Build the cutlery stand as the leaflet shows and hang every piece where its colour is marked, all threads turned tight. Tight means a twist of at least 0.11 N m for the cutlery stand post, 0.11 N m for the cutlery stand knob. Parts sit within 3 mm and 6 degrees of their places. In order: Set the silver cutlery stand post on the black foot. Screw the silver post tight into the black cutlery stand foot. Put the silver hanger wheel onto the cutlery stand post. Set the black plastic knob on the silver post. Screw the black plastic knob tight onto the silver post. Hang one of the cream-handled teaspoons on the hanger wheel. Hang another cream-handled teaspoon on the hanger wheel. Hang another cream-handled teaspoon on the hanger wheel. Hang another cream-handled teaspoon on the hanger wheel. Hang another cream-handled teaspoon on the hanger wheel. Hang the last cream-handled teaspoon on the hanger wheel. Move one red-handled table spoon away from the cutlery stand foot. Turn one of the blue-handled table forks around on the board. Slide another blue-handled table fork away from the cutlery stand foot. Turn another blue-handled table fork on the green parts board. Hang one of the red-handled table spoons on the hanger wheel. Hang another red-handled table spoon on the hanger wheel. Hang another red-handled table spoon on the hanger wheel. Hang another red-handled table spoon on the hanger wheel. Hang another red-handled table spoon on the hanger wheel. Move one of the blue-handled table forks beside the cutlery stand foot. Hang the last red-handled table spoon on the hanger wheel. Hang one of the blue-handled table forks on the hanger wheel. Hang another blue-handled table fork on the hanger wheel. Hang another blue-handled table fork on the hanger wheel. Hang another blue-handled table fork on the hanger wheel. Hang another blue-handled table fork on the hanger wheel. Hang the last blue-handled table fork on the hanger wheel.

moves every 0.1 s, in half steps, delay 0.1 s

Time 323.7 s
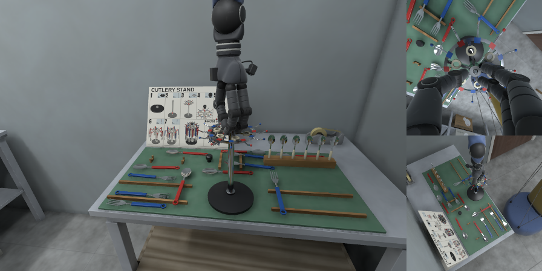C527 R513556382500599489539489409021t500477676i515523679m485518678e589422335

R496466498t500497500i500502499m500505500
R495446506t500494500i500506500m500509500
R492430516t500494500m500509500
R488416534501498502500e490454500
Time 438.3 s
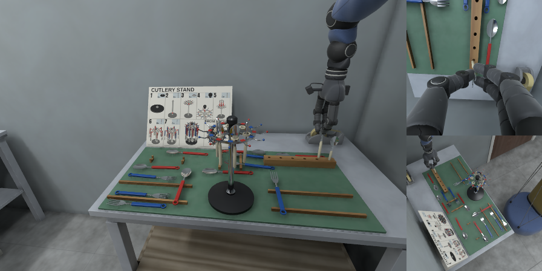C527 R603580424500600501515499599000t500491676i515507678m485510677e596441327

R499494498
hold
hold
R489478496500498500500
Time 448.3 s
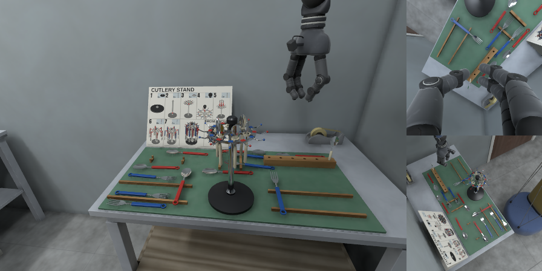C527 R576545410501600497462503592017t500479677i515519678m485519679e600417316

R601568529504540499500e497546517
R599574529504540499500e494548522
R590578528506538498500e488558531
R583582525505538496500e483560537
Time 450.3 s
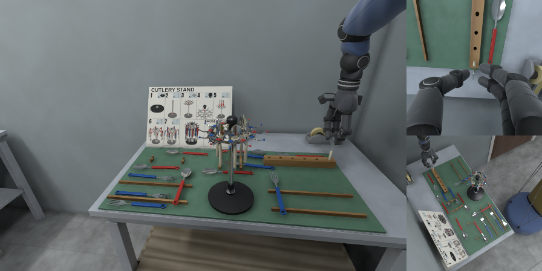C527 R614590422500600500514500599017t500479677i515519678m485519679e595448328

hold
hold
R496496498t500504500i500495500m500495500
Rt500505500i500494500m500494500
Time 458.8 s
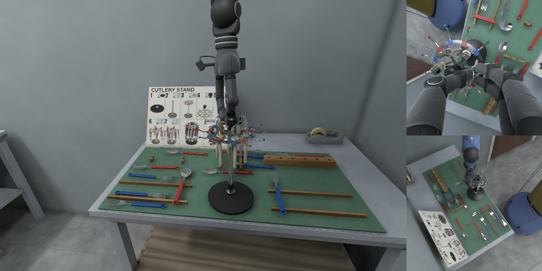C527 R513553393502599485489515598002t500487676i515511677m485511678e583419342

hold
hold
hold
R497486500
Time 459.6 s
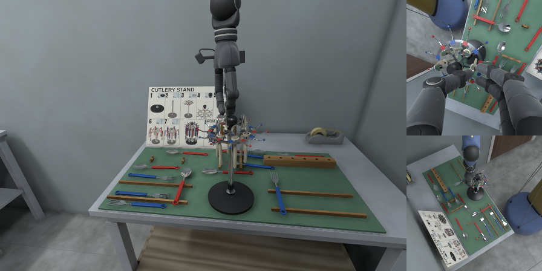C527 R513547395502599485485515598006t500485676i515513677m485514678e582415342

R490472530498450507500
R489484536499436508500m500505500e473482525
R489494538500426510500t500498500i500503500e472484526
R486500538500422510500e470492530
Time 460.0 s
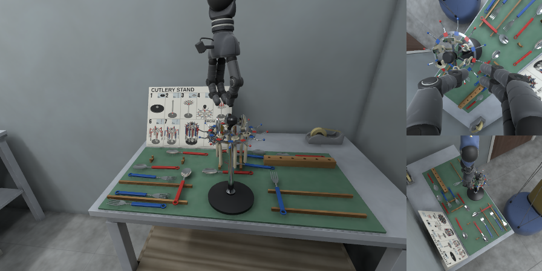C527 R511543402502599486447513584022t500477677i515521678m485522678e579411345

R486506535499424508500i500501500e468494531
R485510534500422510500e467494529
R482512533500422510500e469496528
R481514531500422510500e465498531
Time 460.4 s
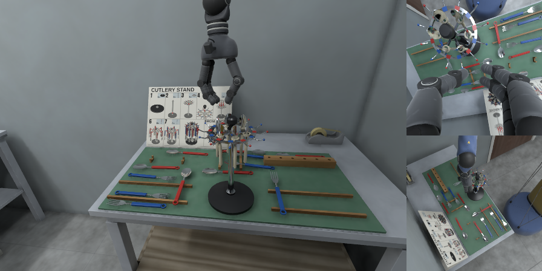C527 R509545410503599486408508539024t500476677i515523678m485522678e572408351

R481518529499424508500e476520528
R482522526499422508500e483536525
R482526523500422510500e479522523
R482528523500422510500e478522524
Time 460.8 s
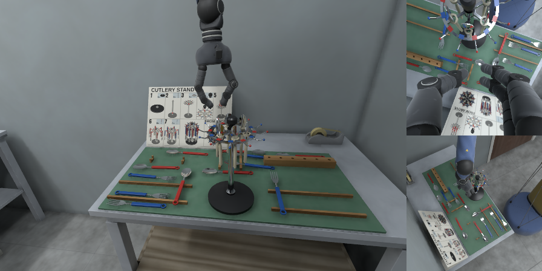C527 R505550417504599487402501482024t500476677i515523678m485522678e566410357

R481528519499422508500e484536522
R482530516499422508500
R482532513499422508500e486536518
R484530512499424508500e489540516
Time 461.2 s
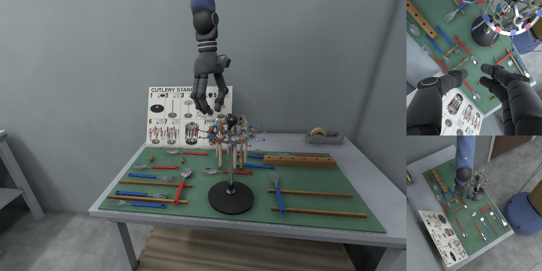C527 R502557421504599488429494430024t500476677i515523678m485522678e561415362

R484534509499422508500e483530517
R483536510499420508500e475516521
R483536507499422508500e485530516
R485536506499424508500e490536513
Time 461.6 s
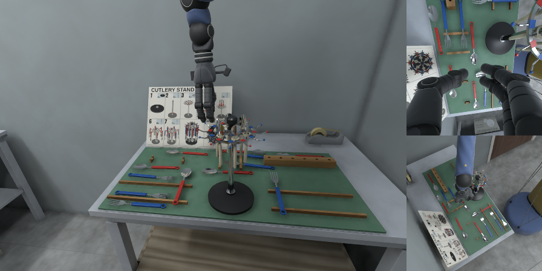C527 R499565424505599489480490402024t500476677i515523678m485522678e557420366

R488538504498422507500e484530515
R487536502498422507500e487538512
R486536501498420507500e488536511
R490536503498422507500e488528511
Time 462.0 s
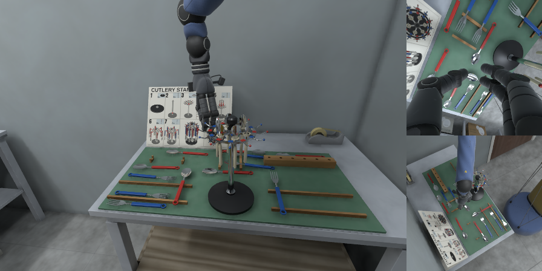C527 R496574425506599489539488409024t500476677i515523678m485522678e554427369

R488538501498424507500e492534509
R487538500498424507500e486530511
R489538498498422507500e489532508
R489536498498422507500e490534507
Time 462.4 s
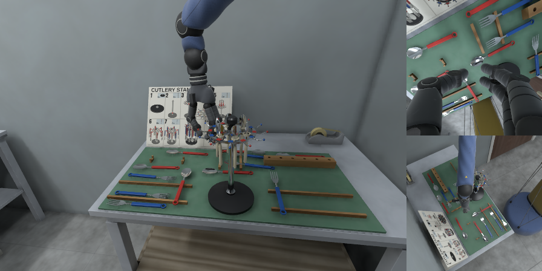C527 R494583426506599490583489446024t500476677i515523678m485522678e551433371

R490538497496422508500e490534507
R490538497495422506500
R492540493496422505500e489538508
R490534497498422507500e489528508
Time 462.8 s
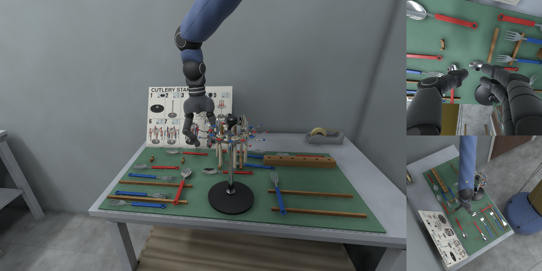C527 R493592426507599491600493502024t500476677i515523678m485522678e548438373

R495540494496422505500
R494540495496428505500
R494544495498438504500
R494548495498454504500
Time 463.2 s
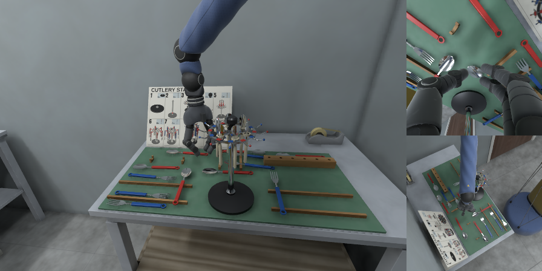C527 R492601425507599492583498555024t500476677i515523678m485522678e544442376

R495546496500472503500
R499536498500486500500
R499524498
R499510498
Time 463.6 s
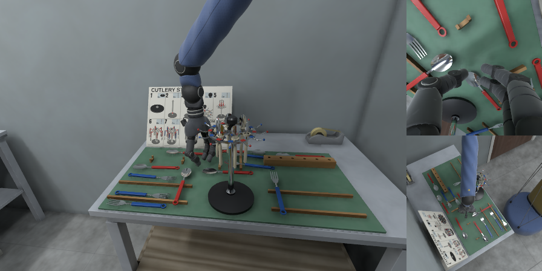C527 R491611425508599492571500570024t500476677i515523678m485522678e539446378

hold
hold
hold
R504490495500504500500
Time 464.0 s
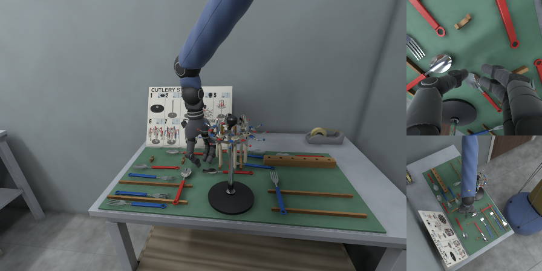C527 R491612425508599492571500570024t500476677i515523678m485522678e539448378

R508482491502512499500
R513476490504528499500
R512478489504544499500
R507484492505560496500
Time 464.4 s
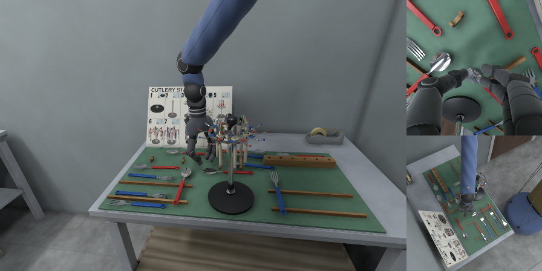C527 R493608424507600493581498558024t500476677i515523678m485522678e543446376

R502492496506570495500
R498496497506576495500e532550476
R500496497505578496500e536558471
R502496496505578496500
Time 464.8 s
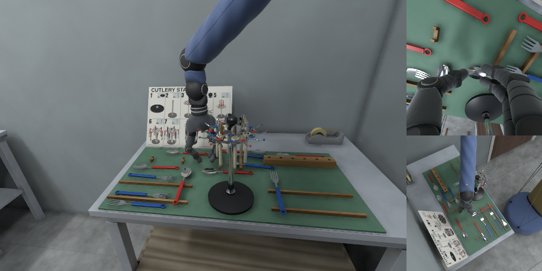C527 R494607423506600494599494508024t500476677i515523678m485522678e550452371

R500496497506578495500
R499496496506578495500
R498494497506578495500
R499496496506578495500
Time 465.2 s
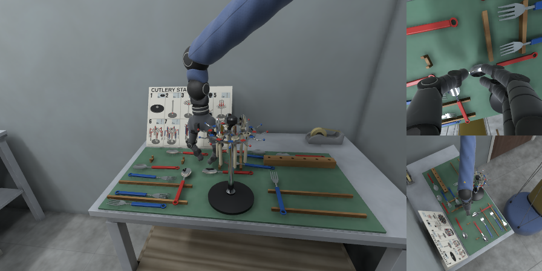C527 R495606423505600494587492451024t500476677i515523678m485522678e556460367

R500496497505578496500
R500496497505578496500
R499494498505578496500e509522488
R498496497505578496500
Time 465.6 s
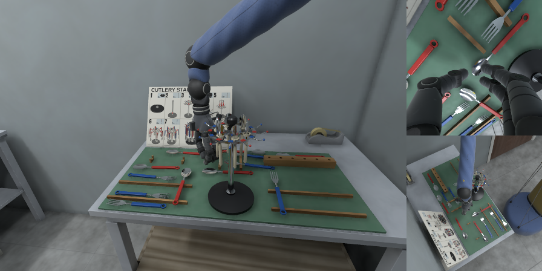C527 R495606423505600495544493411024t500476677i515523678m485522678e559466363

R499496498505578496500e507510492
R500496497505578496500
R500494497505578496500
R499496496506578498500
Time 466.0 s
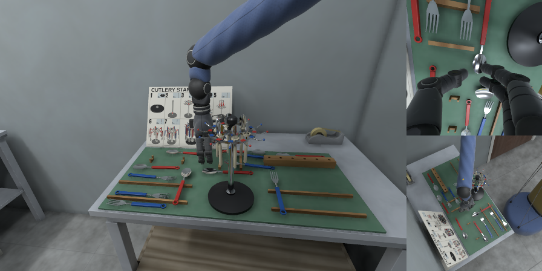C527 R495606422504600496487496401024t500476677i515523678m485522678e561469361

R499496498506580498500e508522487
R500496497503580498500
R500494497503578498500
R500496497503578498500
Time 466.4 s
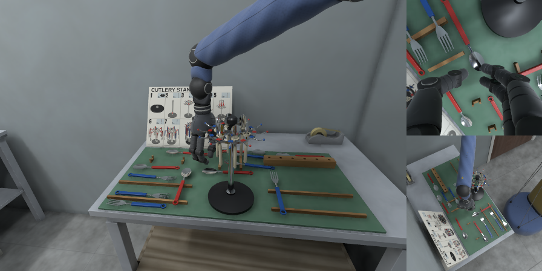C527 R496605422503600496433499426024t500476677i515523678m485522678e563473358

R498494497504578499500
R498496497504578499500e506520488
R500496497503578498500
R500496497503578498500
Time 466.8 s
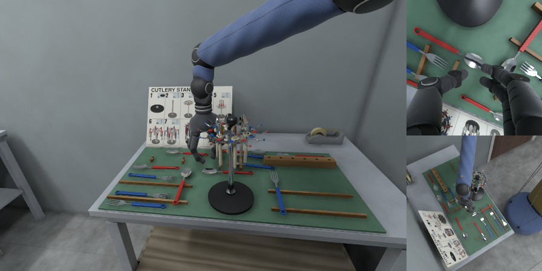C527 R496605422502600498403502476024t500476677i515523678m485522678e565478354

R499494498503578498500e504508492
R500494497503580500500e505504494
R499494498503578500500e504488502
R499496496502578499500e503492500
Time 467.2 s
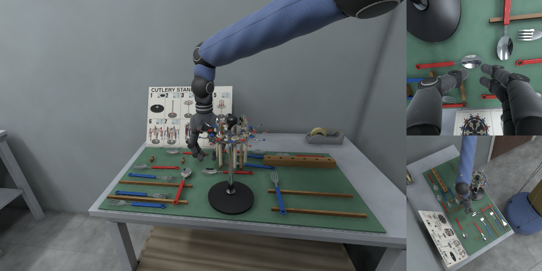C527 R497604422501600498407502535024t500476677i515523678m485522678e566480352

R499494498502578499500
R499496496503578500500
R499496496503578500500e506512491
R500494497503578500500e504488502
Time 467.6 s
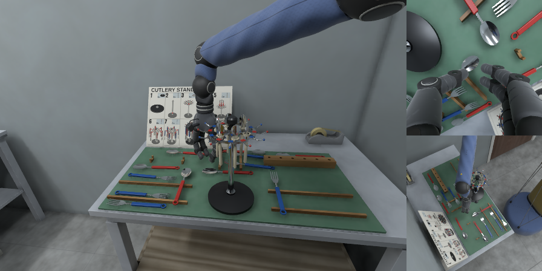C527 R497604421501600499442501582024t500476677i515523678m485522678e567481351

R499494498503578500500
R501502494502572499500e503516490
R503512490500560500500
R504522489501542502500
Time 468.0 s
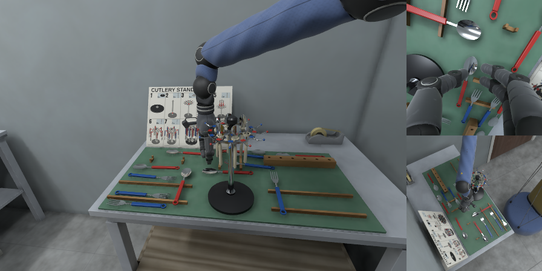C527 R497604421501600500494500600024t500476677i515523678m485522678e568481350

R505532484501526502500
R505530484502512499500
R502522489502504499500e501510494
R498512491
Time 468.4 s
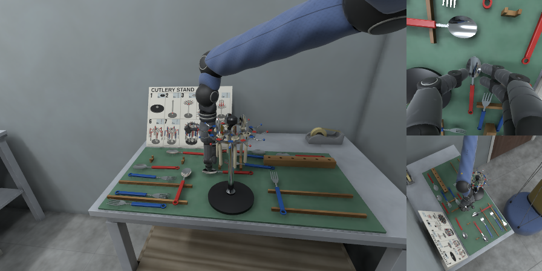C527 R499611418500600500511500599024t500476677i515523678m485522678e569486347

hold
hold
R497496500
hold
R497500502
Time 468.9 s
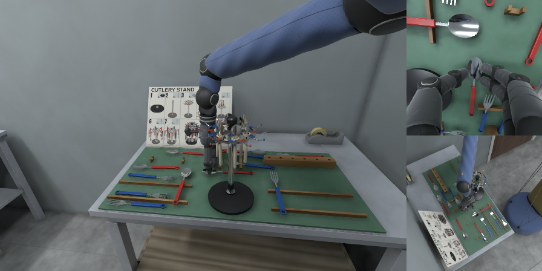C527 R499612418500600500511500599024t500476677i515523678m485522678e570487346

R495504504
R494506502500502500500
R497508500
R499508498
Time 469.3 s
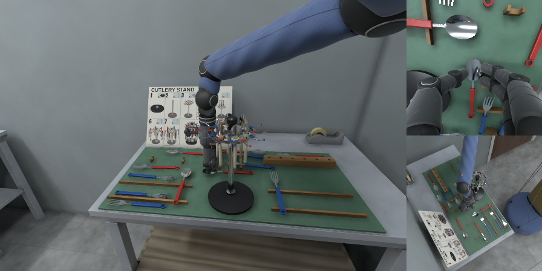C527 R498614419500600500512500599024t500476677i515523678m485522678e569488347

R499508498
R499506498
R499508498
R499508498
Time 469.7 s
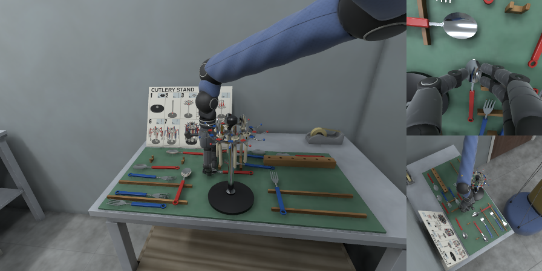C527 R498616419500600500512500599024t500476677i515523678m485522678e568489347

R499508498
R499496498
hold
hold
